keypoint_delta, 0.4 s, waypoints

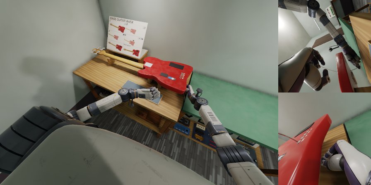R 329 594 509, -74 32 59, 62 0 78, 0, tips 15 43 125, 16 52 126, 6 43 74, -10 40 66, -21 39 59. L 122 491 391, 77 8 64, -63 26 73, 5, tips 17 -32 106, 18 -61 108, 7 -44 74, -10 -40 66, -22 -39 59. Base. Head 26 53. Camera 1441, 0 80 60, 100 0 0

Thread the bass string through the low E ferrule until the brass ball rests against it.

R522495483520555484520555483t502522491i504479491m500500495r500500496l501501496 L500500500497501503503499497t500501501i500501500m500500500r500500500l500500500 B500500500 E499500
